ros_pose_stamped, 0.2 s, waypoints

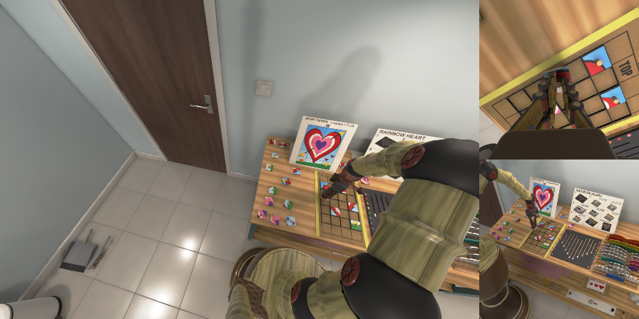R 537 -114 63, -1 0 -100, 94 -34 -1, 9. Base. Camera 44 217 905, 52 20 -83, 36 -93 0
pose: {position: {x: 0.5370, y: -0.1144, z: 0.0632}, orientation: {x: -0.817, y: -0.576, z: 0.002, w: 0.002}}
gripper: {position: 0.0086}
base: {forward: 0.0000, left: 0.0000, turn_left: 0.000}

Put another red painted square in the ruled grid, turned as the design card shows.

pose: {position: {x: 0.5694, y: -0.1247, z: 0.0418}, orientation: {x: -0.731, y: -0.682, z: 0.002, w: -0.001}}
gripper: {position: 0.0000}
base: {forward: -0.0003, left: -0.0002, turn_left: 0.000}
